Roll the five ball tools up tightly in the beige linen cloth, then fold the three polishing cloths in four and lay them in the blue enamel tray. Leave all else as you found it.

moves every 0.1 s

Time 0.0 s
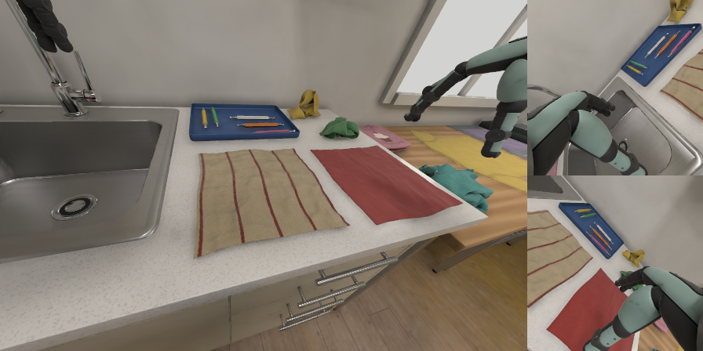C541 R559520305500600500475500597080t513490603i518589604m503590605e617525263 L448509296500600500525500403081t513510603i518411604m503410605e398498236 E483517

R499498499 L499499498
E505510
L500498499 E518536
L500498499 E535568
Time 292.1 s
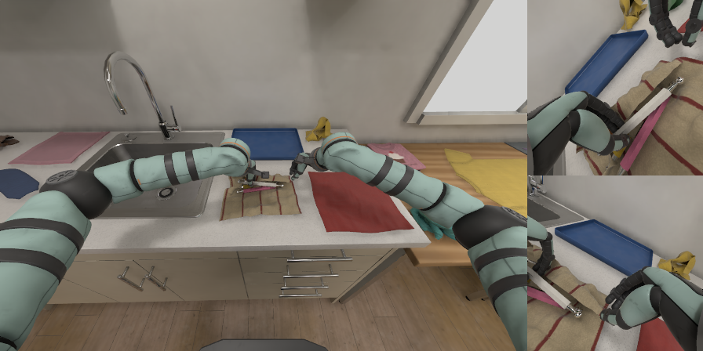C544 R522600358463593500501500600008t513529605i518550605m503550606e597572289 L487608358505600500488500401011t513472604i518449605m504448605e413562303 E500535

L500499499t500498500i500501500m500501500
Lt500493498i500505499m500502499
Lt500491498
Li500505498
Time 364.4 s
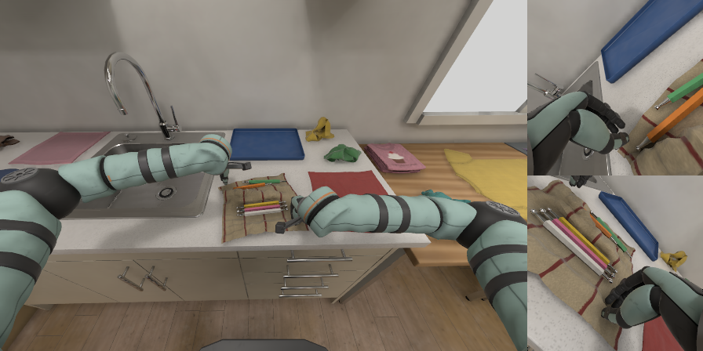C544 R520612322500600500497500600005t513531604i518549605m504550605e595572291 L465605357500600500525500403007t513469604i518451605m504449605e404557300 E500535

L497508499t500499500i500501500
L499506499t501490496i499507497m500504498
L500505499t500500501i500501500m500501501
L500505499t500499500i500501500m499500500
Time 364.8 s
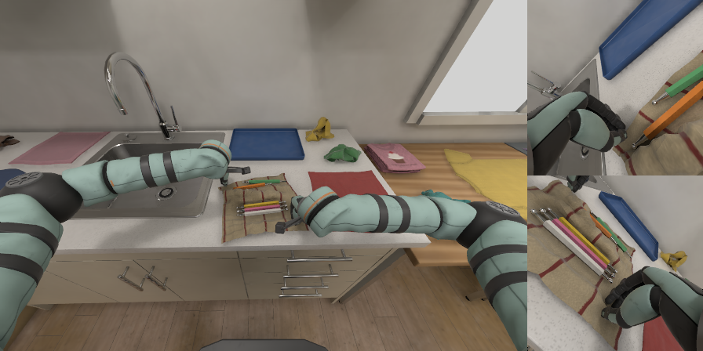C544 R520612322500600500497500600005t513531604i518549605m504550605e595572291 L464609358500600500525500403001t513466603i517454605m504451605e403559299 E500535

L500504499t500499500i500502500
L500503499t500501500i500499500
L500502499t500503501i500498501m500502501
L500501499
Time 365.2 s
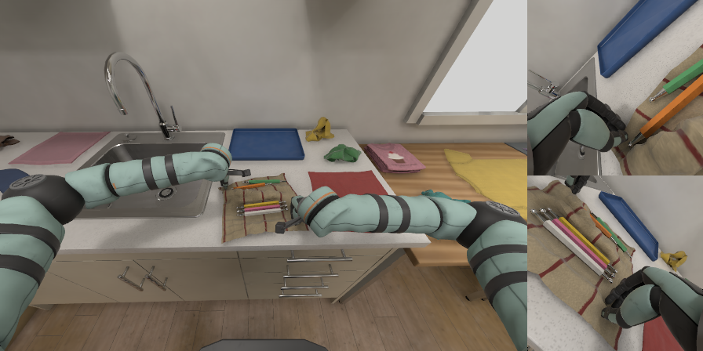C544 R520612322500600500497500600005t513531604i518549605m504550605e595572291 L464611358500600500525500403002t513467604i517453605m503451605e403561299 E500535

L500501499
L501500501
L502500504t500501500
L503500506
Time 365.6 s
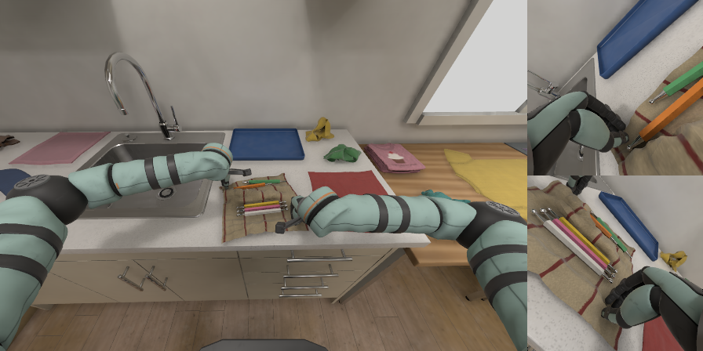C544 R520612322500600500497500600005t513531604i518549605m504550605e595572291 L464612359500600500525500403003t513469604i517453605m503453605e404561300 E500535

L503500506t500501500
L503500506i501499500m501499500
L503500506
L502500506
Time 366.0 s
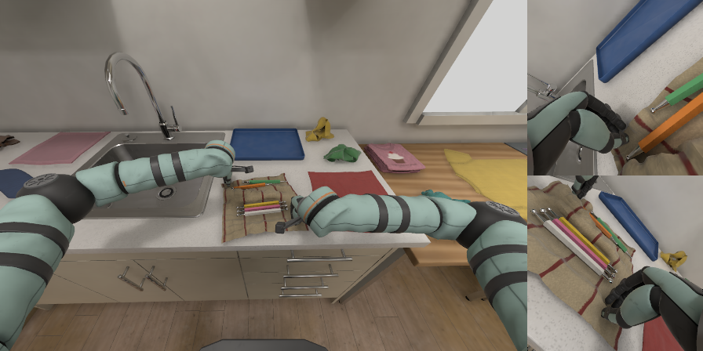C544 R520612322500600500497500600005t513531604i518549605m504550605e595572291 L466612362500600500525500403004t512469604i518453605m504452605e407561301 E500535

L503500505i500499500
L503500505m499500500
L503500506
L502500506t501500501
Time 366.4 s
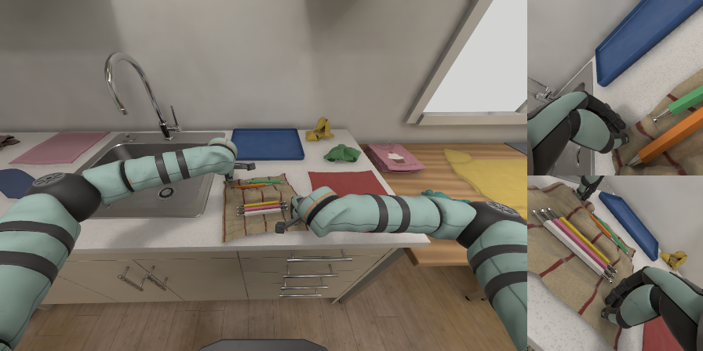C544 R520612322500600500497500600005t513531604i518549605m504550605e595572291 L467612365500600500525500403005t512469604i518452605m503452605e409562302 E500535

L502500505
L503500505
L503500506i500501500
L503500506
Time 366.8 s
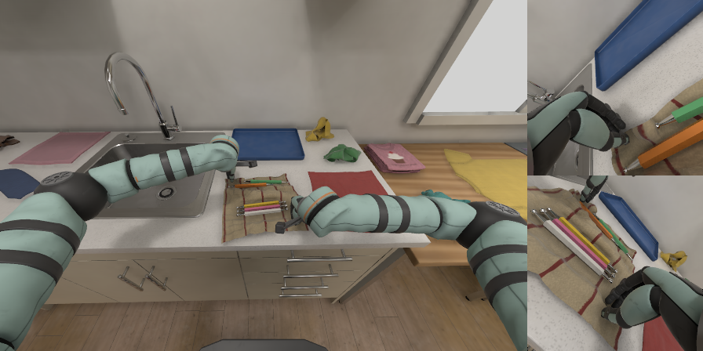C544 R520612322500600500497500600005t513531604i518549605m504550605e595572291 L468612368500600500525500403005t512470605i518452605m503452605e411562303 E500535

L502501505t502499499
L501500503
hold
L500500499t501499500
